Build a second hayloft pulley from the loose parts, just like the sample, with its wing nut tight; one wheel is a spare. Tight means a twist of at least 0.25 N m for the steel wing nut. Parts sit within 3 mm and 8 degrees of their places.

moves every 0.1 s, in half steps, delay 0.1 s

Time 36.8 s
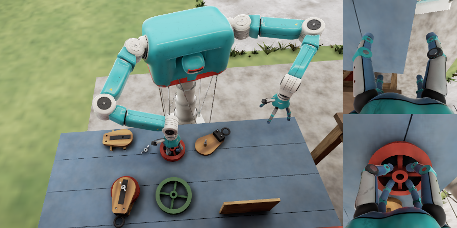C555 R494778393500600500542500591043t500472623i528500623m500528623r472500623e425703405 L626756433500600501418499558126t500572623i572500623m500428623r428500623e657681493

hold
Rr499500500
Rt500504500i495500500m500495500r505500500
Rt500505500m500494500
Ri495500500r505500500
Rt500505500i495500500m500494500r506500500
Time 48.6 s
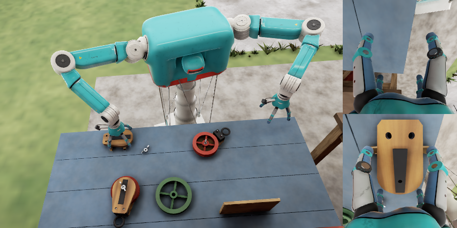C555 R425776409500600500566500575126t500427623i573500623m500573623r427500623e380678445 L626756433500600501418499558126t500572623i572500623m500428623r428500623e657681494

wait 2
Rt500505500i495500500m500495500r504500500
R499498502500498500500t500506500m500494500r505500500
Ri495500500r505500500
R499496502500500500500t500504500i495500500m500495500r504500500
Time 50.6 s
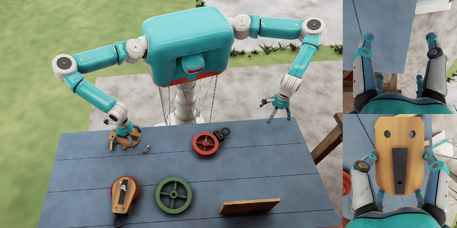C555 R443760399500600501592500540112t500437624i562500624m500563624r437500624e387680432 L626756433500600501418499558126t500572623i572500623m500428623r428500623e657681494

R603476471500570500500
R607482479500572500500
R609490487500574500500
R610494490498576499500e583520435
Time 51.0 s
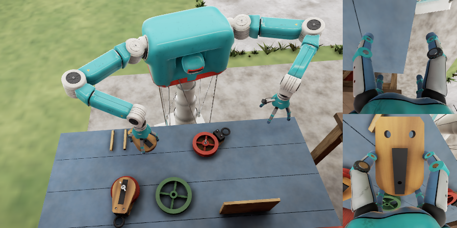C555 R466756393500600501599500489112t500437624i562500624m500563624r437500624e402687416 L626756433500600501418499558126t500572623i572500623m500428623r428500623e657681494

R612496492498576499500
R609496494500574500500
R611496494500574500500
R611496496500576500500
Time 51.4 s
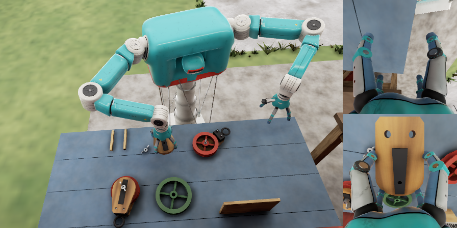C555 R490756391500600500578500438112t500437624i562500624m500563624r437500624e423691405 L626756433500600501418499558126t500572623i572500623m500428623r428500623e657681494

R611496504500576500500
R610496513500574500500
R610496523500572500500
R606494528500570500500
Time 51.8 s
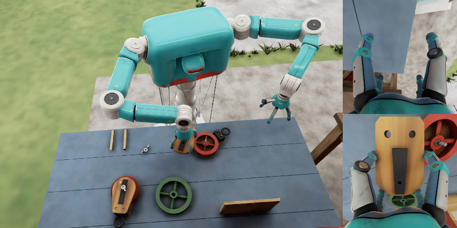C555 R514756392500600500534500406112t500437624i562500624m500563624r437500624e445695400 L626756433500600501418499558126t500572623i572500623m500428623r428500623e657681494

R599494532498566499500e599502501
R589498532498558499500
R566508526500544500500
R539516517500528500500
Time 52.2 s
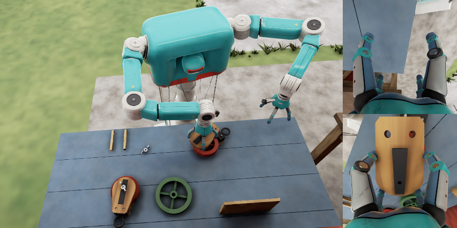C555 R535756398500600500489500401112t500437624i562500624m500563624r437500624e464696401 L626756433500600500418499558126t500572623i572500623m500428623r428500623e657681493

R516512508
R503502505501504498500
R499496502
hold
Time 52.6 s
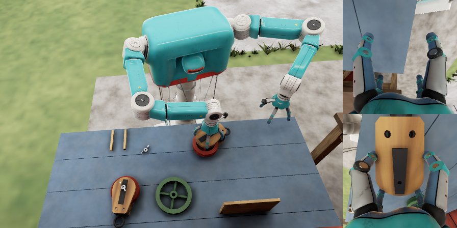C555 R538759400500600500479500402112t500437624i562500624m500563624r437500624e466698402 L626756433500600501418499558126t500572623i572500623m500428623r428500623e657681493

hold
R500504500
R499512498
R499512498
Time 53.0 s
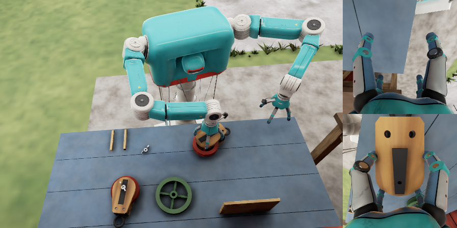C555 R538760399500600500480500402112t500437624i562500624m500563624r437500624e466699402 L626756433500600501418499558126t500572623i572500623m500428623r428500623e657681494

R500510500
R499508502
R499508502
hold
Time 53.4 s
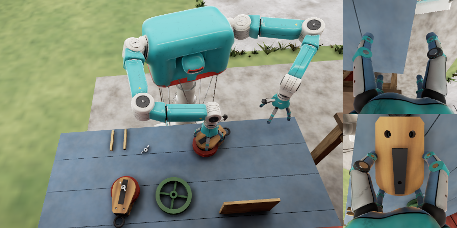C555 R538763399500600500480500402112t500437624i562500624m500563624r437500624e466700402 L626756433500600501418499558126t500572623i572500623m500428623r428500623e657681494

hold
hold
hold
hold
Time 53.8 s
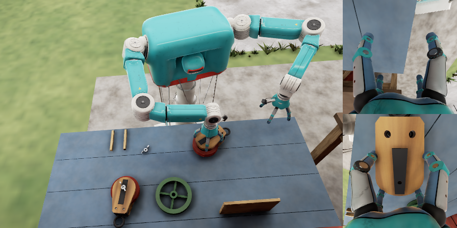C555 R538763399500600500480500402112t500437624i562500624m500562624r437500624e466700402 L626756433500600501418499558126t500572623i572500623m500428623r428500623e657681494

hold
R499494502
hold
hold
hold
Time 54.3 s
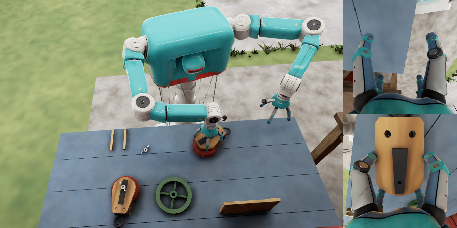C555 R538763399500600500480500402112t500437624i562500624m500563624r437500624e466700402 L626756433500600501418499558126t500572623i572500623m500428623r428500623e657681494

R499504502
R499512502
R499514502
R499512502
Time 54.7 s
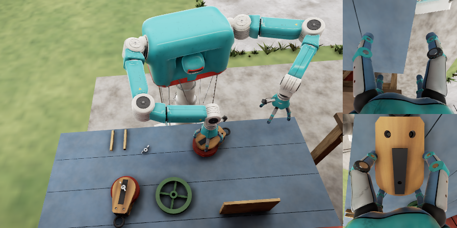C555 R538766399500600500480500402112t500437624i562500624m500563624r437500624e466702402 L626756433500600501418499558126t500572623i572500623m500428623r428500623e657681494

R499514502
R498518501
R500512500
hold
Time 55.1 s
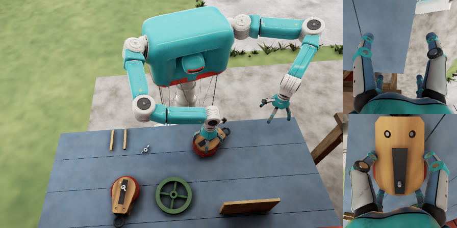C555 R538769399500600500480500402112t500437624i562500624m500562624r437500624e466704403 L626756433500600501418499558126t500572623i572500623m500428623r428500623e657681494

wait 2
Rt500518502i471500501m500471501r529500502
Rt500501500i500500501m500500501r500500501
Rt500499500i501500500m500501500r499500500
Rt500498500i502500500m500502500r498500500
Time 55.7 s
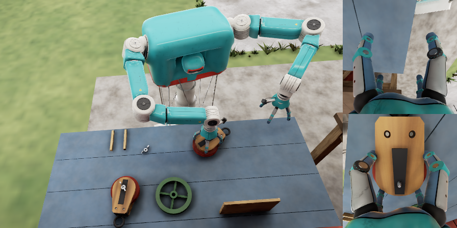C555 R538769399501600500480500402115t500436624i564500624m500564624r435500624e466704403 L626756433500600501418499558126t500572623i572500623m500428623r428500623e657681493

Rt500497500i503500500m500503500r497500500
R499496502t500492500i507500500m500507500r495500500
R499474502t500492500i507500500r495500500
R496450501t500495500
